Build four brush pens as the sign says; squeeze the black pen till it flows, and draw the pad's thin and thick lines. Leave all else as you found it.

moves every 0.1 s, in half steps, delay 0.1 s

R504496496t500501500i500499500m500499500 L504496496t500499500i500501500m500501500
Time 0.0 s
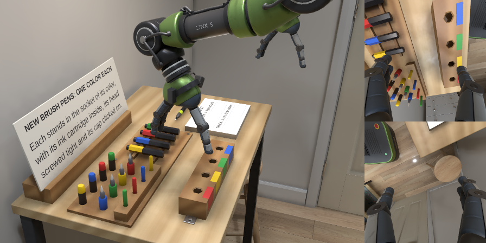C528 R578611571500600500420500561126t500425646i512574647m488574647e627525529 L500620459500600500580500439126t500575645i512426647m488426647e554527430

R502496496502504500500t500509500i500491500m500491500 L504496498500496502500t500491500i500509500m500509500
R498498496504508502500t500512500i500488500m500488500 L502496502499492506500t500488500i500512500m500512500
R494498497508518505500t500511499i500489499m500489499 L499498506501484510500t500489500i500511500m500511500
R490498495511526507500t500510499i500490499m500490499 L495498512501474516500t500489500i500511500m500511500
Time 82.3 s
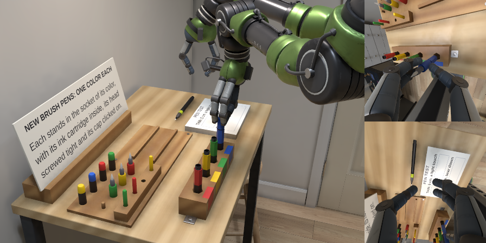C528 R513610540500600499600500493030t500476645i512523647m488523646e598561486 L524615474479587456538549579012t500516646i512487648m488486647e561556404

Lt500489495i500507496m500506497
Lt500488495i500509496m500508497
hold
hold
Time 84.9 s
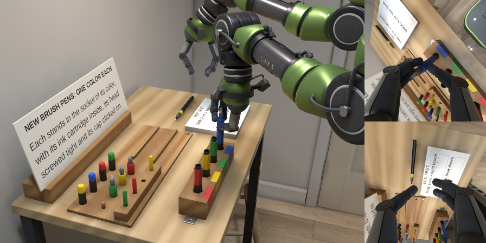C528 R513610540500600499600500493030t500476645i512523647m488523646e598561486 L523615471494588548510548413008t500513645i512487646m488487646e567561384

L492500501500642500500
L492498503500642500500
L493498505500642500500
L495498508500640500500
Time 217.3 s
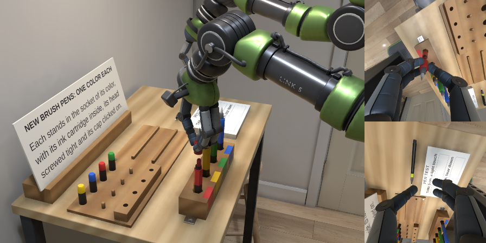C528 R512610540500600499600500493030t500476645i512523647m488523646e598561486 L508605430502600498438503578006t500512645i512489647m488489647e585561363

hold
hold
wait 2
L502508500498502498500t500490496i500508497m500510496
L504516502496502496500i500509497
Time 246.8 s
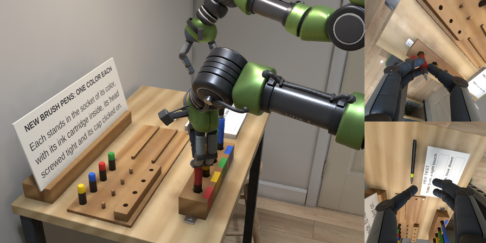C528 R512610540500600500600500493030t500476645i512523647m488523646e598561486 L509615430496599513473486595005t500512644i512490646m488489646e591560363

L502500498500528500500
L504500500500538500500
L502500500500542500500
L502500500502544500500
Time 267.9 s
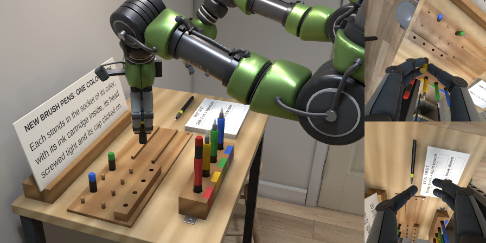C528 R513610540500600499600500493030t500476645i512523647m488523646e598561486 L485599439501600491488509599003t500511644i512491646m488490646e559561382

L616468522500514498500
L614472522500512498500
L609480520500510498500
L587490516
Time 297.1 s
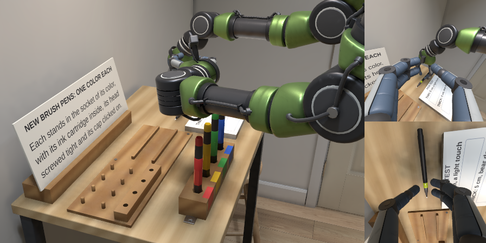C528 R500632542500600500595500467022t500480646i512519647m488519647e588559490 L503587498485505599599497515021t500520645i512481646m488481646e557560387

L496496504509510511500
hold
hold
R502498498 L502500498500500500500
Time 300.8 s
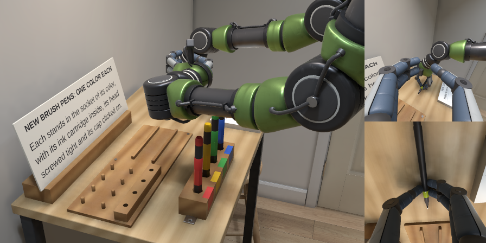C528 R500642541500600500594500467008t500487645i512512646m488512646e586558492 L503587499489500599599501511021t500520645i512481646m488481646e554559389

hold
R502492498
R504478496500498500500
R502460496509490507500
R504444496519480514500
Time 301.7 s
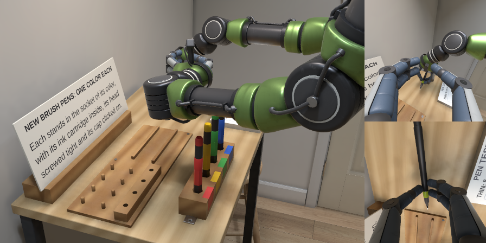C528 R500627540481596520598521493008t500487645i512512647m488512646e600561483 L503587499490500599599501510021t500520645i512481646m488481646e554559389

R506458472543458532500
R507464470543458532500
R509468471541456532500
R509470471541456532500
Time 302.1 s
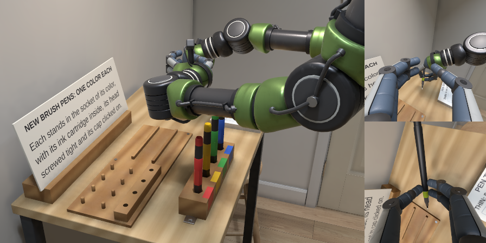C528 R501621536459585534591535521008t500487645i512512647m488512646e610562477 L503587499489500599599501511021t500520645i512481646m488481646e554559389

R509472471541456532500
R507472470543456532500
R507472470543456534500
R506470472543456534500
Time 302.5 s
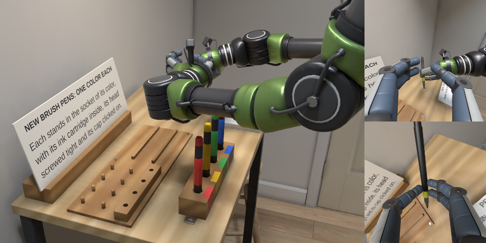C528 R502615530431562538570541559008t500487645i512512647m488512646e618561470 L503587499489500599599501511021t500520645i512481646m488481646e554559389

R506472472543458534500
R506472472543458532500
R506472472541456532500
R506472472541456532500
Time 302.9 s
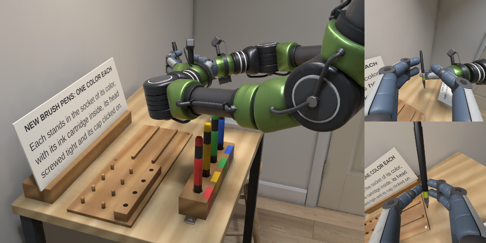C528 R502610526414540532546535581008t500487645i512512647m488512646e618561469 L503587499489500599599501511021t500520645i512481646m488481646e554559389

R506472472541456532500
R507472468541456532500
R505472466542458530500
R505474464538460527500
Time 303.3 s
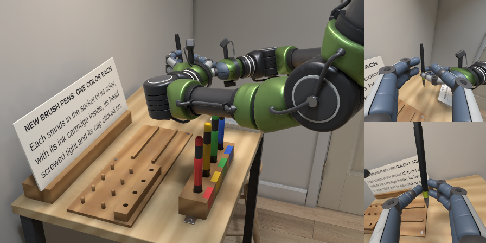C528 R503604519401512510512515598008t500487645i512512647m488512646e613562473 L503587499489500599599501511021t500520645i512481646m488481646e554559389

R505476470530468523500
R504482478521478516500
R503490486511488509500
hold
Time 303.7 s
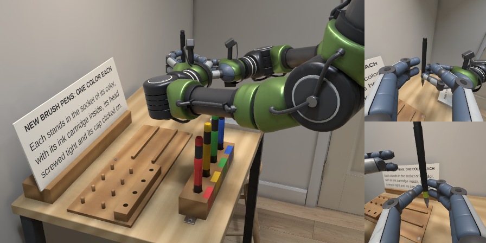C528 R503601515400501496496502600008t500487645i512512647m488512646e610562476 L503587499489500599599501511021t500520645i512481646m488481646e554559389

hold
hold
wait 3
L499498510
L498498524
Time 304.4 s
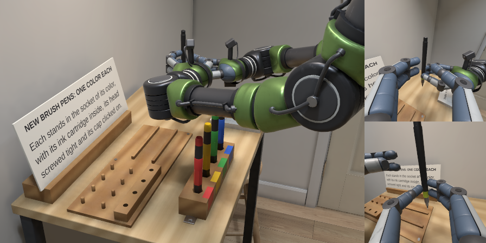C528 R503601515400500495495501600008t500487645i512512647m488512646e609562477 L503587499489500599599501511021t500520645i512481646m488481646e554558389

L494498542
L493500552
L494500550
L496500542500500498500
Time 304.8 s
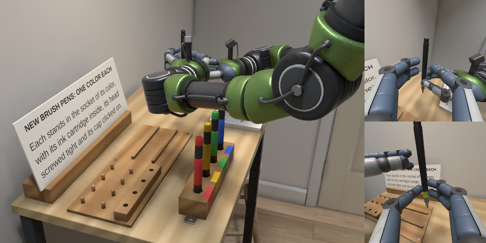C528 R503601515400500495495501600008t500487645i512512647m488512646e609562477 L501587508490500599599501510021t500520645i512481646m488481646e549556396

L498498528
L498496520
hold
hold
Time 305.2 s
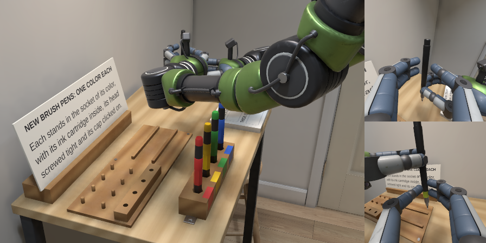C528 R503601515400500495495501600008t500487645i512512647m488512646e609562477 L501587513489500599599500511021t500520645i512481646m488481646e546554399

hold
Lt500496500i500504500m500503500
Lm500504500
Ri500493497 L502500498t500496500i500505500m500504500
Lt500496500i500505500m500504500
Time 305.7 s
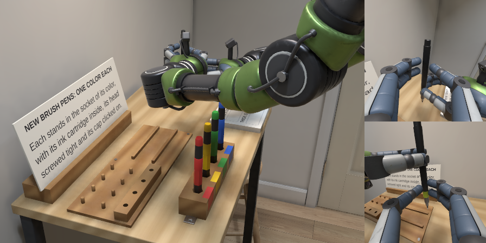C528 R503601515400500495495501600008t500487645i512512647m488512646e609562477 L501587513489500599599500511014t500516645i512485646m488484646e546554399

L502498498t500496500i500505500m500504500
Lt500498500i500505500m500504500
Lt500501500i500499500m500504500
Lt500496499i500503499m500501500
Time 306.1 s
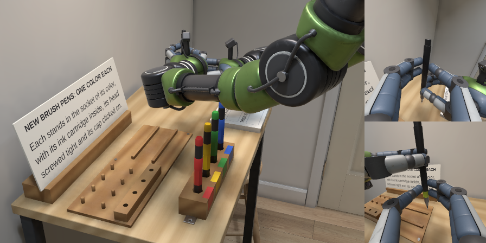C528 R503601515400500495495501600008t500487645i512512646m488512646e609562477 L501587513489500599599500511010t500515646i512488647m488488647e546554399

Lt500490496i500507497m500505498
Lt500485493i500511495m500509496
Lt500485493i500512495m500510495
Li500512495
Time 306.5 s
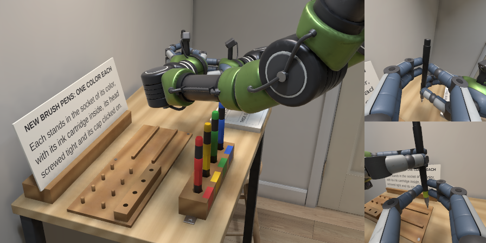C528 R503601515400500495495501600008t500487645i512512646m488512646e609562477 L501587513489500599599500511006t500512644i512488646m488489646e546554399

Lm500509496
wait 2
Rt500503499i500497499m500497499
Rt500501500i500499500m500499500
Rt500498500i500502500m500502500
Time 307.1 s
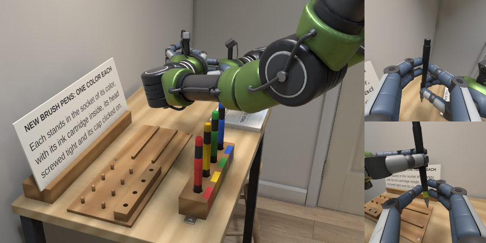C528 R503601515400500495495501600008t500487645i512512646m488512646e609562477 L501587513489500599599500511006t500512644i512488646m488489646e546554399

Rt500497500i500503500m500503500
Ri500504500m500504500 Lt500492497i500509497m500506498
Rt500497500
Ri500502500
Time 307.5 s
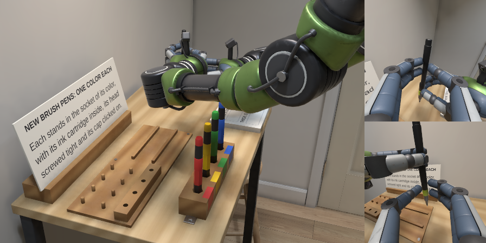C528 R503601515400500495495501600014t500484645i512515646m488515646e609562477 L501587513489500599599500511006t500512644i512488646m488488646e546554399

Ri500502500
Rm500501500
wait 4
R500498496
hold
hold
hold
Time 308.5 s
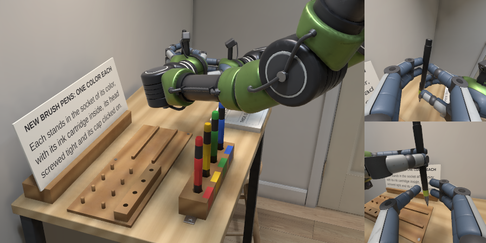C528 R503601514400500495495501600018t500482645i512517646m488517646e609562477 L501587513489500599599500511007t500512645i512489646m488488646e546554399

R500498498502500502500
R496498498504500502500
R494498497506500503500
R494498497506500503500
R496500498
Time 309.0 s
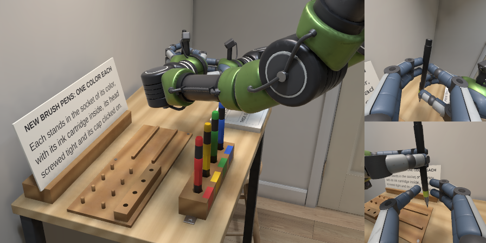C528 R502601514400499495495498600018t500482645i512517646m488517646e609562477 L501587513489500599599500511007t500512645i512489646m488488646e546554399

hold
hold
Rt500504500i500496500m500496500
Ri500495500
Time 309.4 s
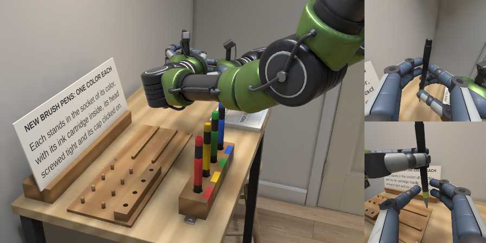C528 R502601514400498495495497600017t500482645i512517646m488517646e609562478 L501587513489500599599500511007t500512645i512489646m488488646e546554399

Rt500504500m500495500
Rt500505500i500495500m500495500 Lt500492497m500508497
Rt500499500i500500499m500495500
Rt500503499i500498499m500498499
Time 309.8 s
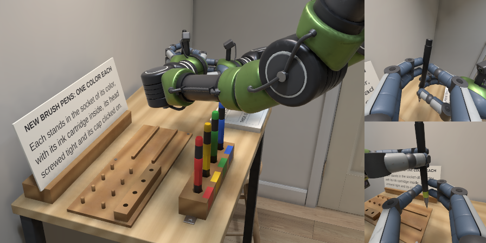C528 R502601514400498495495497600010t500486646i512513647m488513647e609562478 L501587513489500599599500511007t500512645i512489646m488488646e546554399

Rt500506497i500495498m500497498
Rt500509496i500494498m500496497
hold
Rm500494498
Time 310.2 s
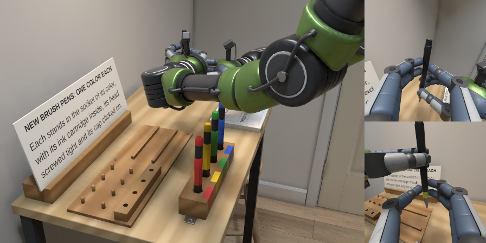C528 R502601514400498495495497600009t500487645i512513646m488513646e609562478 L501587513489500599599500511007t500513645i512489646m488488646e546554399

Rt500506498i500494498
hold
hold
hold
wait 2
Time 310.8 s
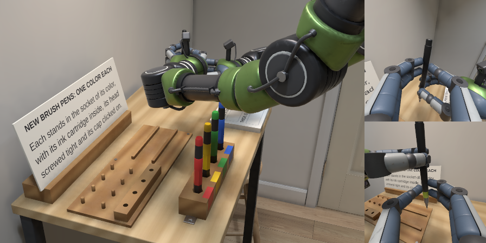C528 R502601514400498495495497600009t500487645i512513646m488512646e609562478 L501587513489500599599500511007t500513645i512489646m488488646e546554399

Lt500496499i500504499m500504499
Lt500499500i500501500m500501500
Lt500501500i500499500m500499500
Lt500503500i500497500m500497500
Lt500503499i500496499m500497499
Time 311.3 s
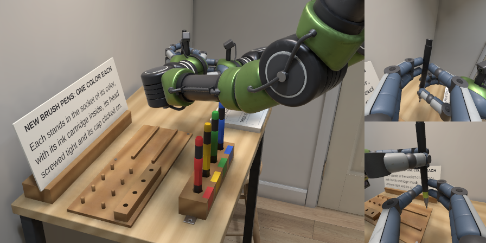C528 R502601514400498495495497600009t500487645i512513646m488512646e609562478 L501587513489500599599500511010t500514645i512487647m488487647e546554399

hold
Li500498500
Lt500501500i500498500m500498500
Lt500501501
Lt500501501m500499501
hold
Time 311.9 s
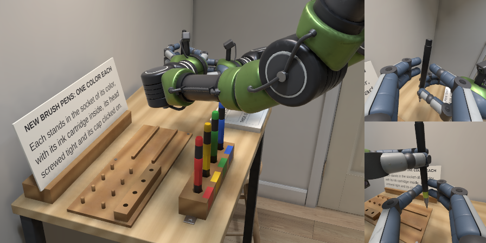C528 R502601514400498495495497600009t500487645i512513646m488512646e609562478 L501587513489500599599500511018t500519645i512483646m488483647e546554399

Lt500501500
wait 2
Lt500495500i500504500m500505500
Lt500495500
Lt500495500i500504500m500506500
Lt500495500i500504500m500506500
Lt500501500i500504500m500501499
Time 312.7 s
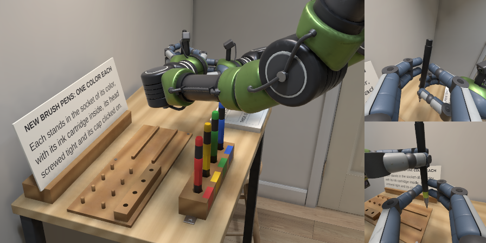C528 R502601514400498495495497600009t500487645i512513646m488512646e609562478 L501587513489500599599500511010t500514646i512487646m488487647e546554399

Lt500501500i500505500m500500499
Lt500493498i500503499m500506498
Lt500486494i500505497m500511496
Lt500482492i500509495m500514495
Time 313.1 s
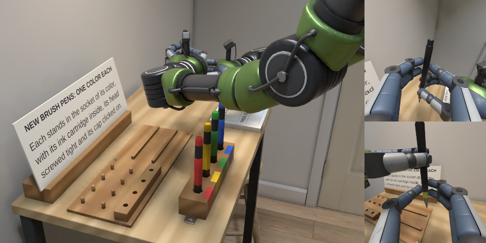C528 R502601514400498495495497600009t500487645i512513646m488512646e609562478 L501587513489500599599500511009t500515646i512489647m488487647e546554399

Lt500485493i500510495
hold
Lt500491496i500507497m500508497
hold
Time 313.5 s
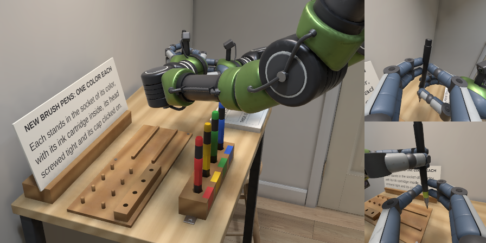C528 R502601514400498495495497600009t500487645i512512646m488512646e609562478 L501587513489500599599500511005t500512645i512489646m488489647e546554399

hold
hold
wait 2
Lt500495499i500504499m500504499
Lt500499500i500501500m500501500
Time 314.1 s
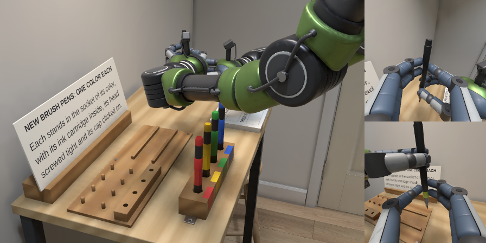C528 R502601514400498495495497600009t500487645i512512646m488512646e609562478 L501587513489500599599500511006t500512645i512488646m488489647e546554399

Lt500501500i500498500m500499500
Lt500502499i500497499m500498499
Lt500503499i500496499m500497499
Li500497500
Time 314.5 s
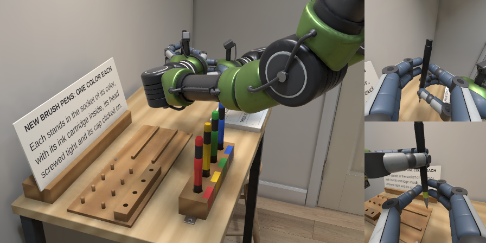C528 R502601514400498495495497600009t500487645i512512646m488512646e609562478 L501587513489500599599500511012t500515645i512486646m488486647e546554399

Lt500502500m500498500
Lm500498500
Lm500498500
Lt500501501i500499501
hold
Lt500501500
Lt500501500
hold
Rt500511495i500492497m500491496 L503498492t500506500i500494500m500495500
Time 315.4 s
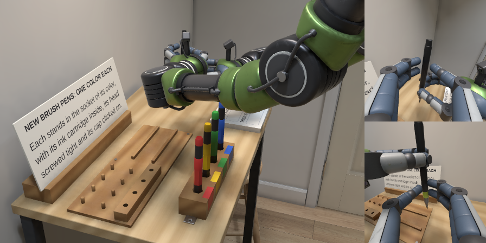C528 R502601514400498495495497600009t500487645i512512646m488512646e609562478 L501587513489500599599500511018t500518645i512483647m488483646e546554399

Rt500516493i500488495m500487494 L504498480
L506498456
Ri500487495 L508494430m500498500
R508498499500502500500 L512486409
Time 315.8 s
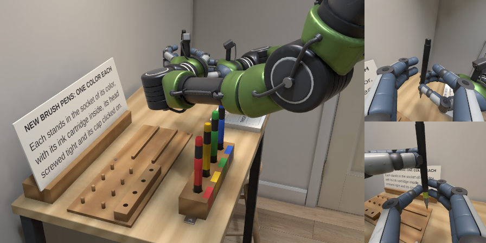C528 R502601515400498495495497600008t500488644i512512646m488512646e609562478 L501587507489500599599500511029t500524645i512477647m488478647e550557394

R518502504500508500500 L513472399
R535508511500518500500 L513462397
R556514521498528500500 L515456403
R572518529498536500500 L513460419
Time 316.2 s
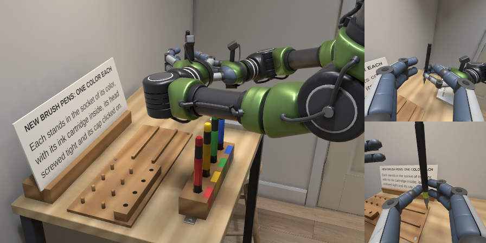C528 R507602517400499504504498600007t500488645i512512646m488512646e612562473 L503581488489500599599500511030t500524645i512477647m488477647e560561382

R579522533498542498500 L509470443
R581524535498544498500 L505482466
R581524535498546498500
R583528536498544498500
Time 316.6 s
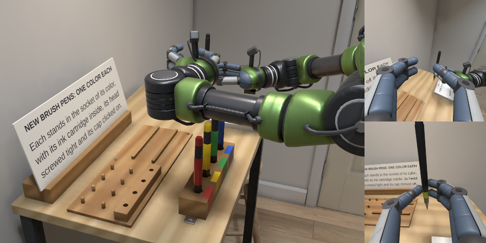C528 R522607524405500531531499595007t500488645i512512646m488512646e618560462 L505577481489500599599500511030t500524645i512477647m488477647e565561378

R587534536498544498500
R585550536498538498500 L502498498
R577570535498530498500
R562574530500518500500
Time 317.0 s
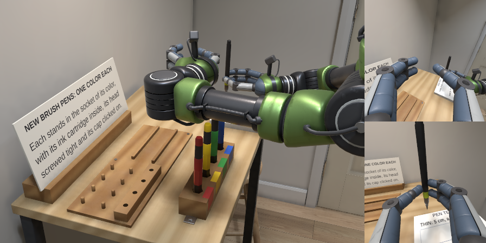C528 R537616531415502552552499585007t500488645i512512646m488512646e617559455 L505577480489500599599500511030t500524645i512477647m488477647e565561378

R542564520500510500500
R525542510 L502500500
R512520503
hold
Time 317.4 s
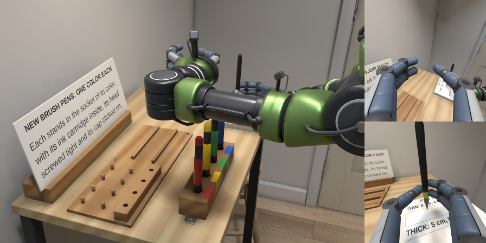C528 R543625534417502556556499583007t500488645i512512646m488512646e613560461 L504577481489500599599500511030t500524645i512477647m488477647e565561378

hold
hold
hold
hold
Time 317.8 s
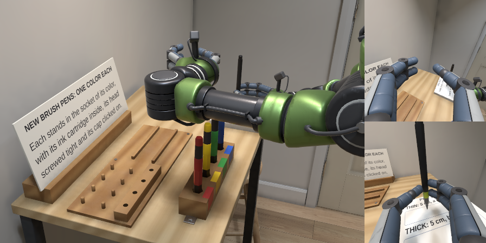C528 R543625534417502556556499583007t500488645i512512646m488512646e613560461 L505577481489500599599500511030t500524645i512477647m488477647e565561378

hold
R502500500
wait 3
R500504500
R500508500502500502500
R500512500
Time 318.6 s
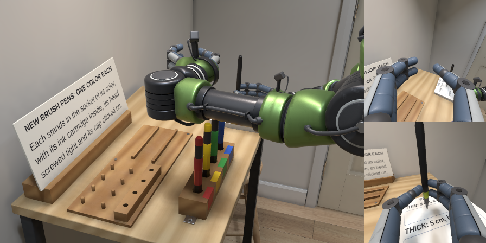C528 R543625534417502556556499583007t500488645i512512646m488512646e613561462 L505577481489500599599500511030t500524645i512477647m488477647e565561378

R500510500
hold
R502502498
hold
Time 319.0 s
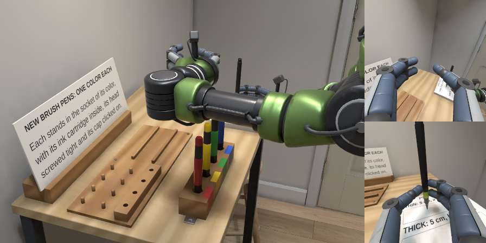C528 R542627534417501556556499583007t500488645i512512646m488512646e612561464 L505577481489500599599500511030t500524645i512477647m488477647e565561378

hold
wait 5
R504498504
R505498510
R508498519
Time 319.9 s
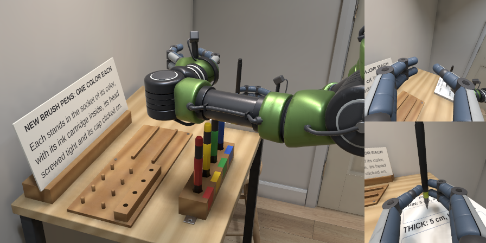C528 R543627535417501556556499583007t500488645i512512646m488512646e612561464 L505577481489500599599500511030t500524645i512477647m488477647e565561378

R510500527
R513500533
R513498533
R513498531
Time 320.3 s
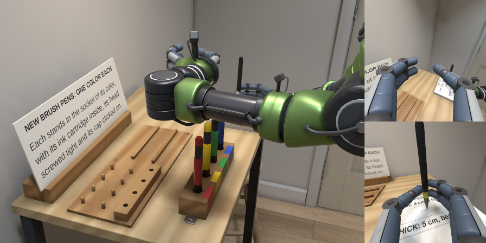C528 R544627540417501556556499583007t500488645i512512646m488512646e610562468 L505577481489500599599500511030t500524645i512477647m488477647e565561378

R513498531
R511500529
R510498525
R507498515
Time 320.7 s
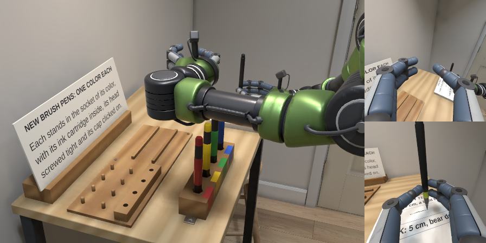C528 R546627546417501556556499583007t500488645i512512646m488512646e609562473 L505577481489500599599500511030t500524645i512477647m488477647e565561378

R505498507
hold
hold
hold
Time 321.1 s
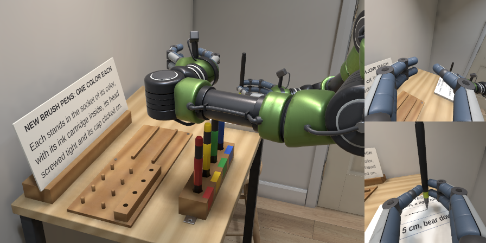C528 R547627547417501556556499583007t500488645i512512646m488512646e609562474 L505577481489500599599500511030t500524645i512477647m488477647e565561378

R508490497
R519482492
R548482482
R571490474t500514494i500486494m500487494
R572502476
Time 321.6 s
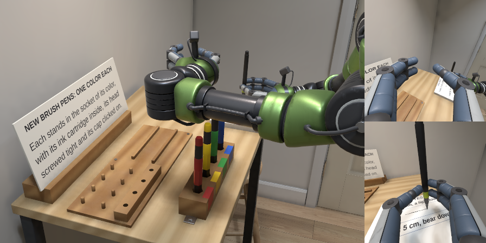C528 R552625545417501556556499583007t500488645i512512646m488512646e609562469 L505577481489500599599500511030t500524645i512477647m488477647e565561378

R556512481
R531518489
R512518495
hold
